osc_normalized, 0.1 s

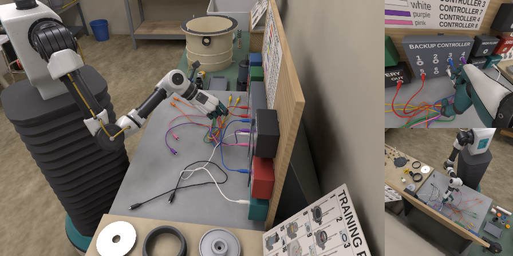R 466 -428 938, 51 6 -86, 21 -98 5, 36, tips 15 12 112, 15 83 113, 6 44 74, -10 40 66, -22 39 59. Base. Camera -97 -1093 1583, 42 64 -64, 81 -58 -5

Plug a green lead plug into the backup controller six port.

[0.092, 0.142, -0.015, 0.015, -0.010, 0.114, 0.24, 0.000, 0.000, 0.000, 0.000, 0.000, 0.000, 0.000, 0.000, 0.000, 0.000, 0.000, 0.000, 0.000, 0.000, 0.000, 0.000, 0.000, 0.000]
